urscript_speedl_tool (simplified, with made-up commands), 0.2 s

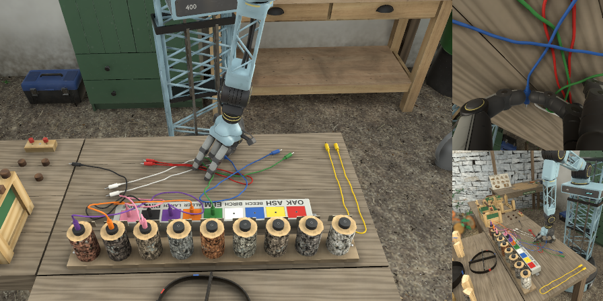R -22 947 974, -16 99 2, -66 -9 -75, 4, tips 0 -16 157, 30 110 168, 0 12 160, -30 106 171. Camera 1751, -1 69 73, 100 1 0

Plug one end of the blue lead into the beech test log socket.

speedl(in_tool([-0.003, 0.000, -0.015, 0.00, 0.00, 0.00]), a=5)
rq_move(255)
set_thumb([0.000, 0.000, 0.000])
set_index([0.000, -0.006, 0.004])
set_middle([0.000, 0.000, 0.000])
set_ring([0.000, 0.000, 0.000])
